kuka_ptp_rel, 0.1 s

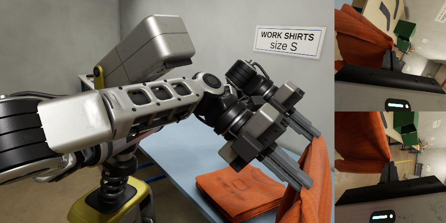R joints 131 35 -102 112 -112 76 -9, 520 -105 496, 85 0 -53, 53 0 85, 2. L joints 104 34 -71 113 55 -96 -20, 519 109 496, 85 0 -53, 53 0 85, 3. Torso joints 481. Base. Camera 521 -487 724, -52 78 -34, 83 56 2

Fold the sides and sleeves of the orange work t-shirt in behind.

R: PTP_REL {A1 0.02, A2 -0.10, A3 0.01, A4 -0.03, A5 0.02, A6 0.04, A7 0.03}
R: GRIP(0.0)
L: PTP_REL {A1 -0.02, A2 0.10, A3 0.03, A4 0.07, A5 0.02, A6 0.03, A7 -0.01}
L: GRIP(0.0)
SET_base({forward 6.0, left 0.4, turn_left 3.63})
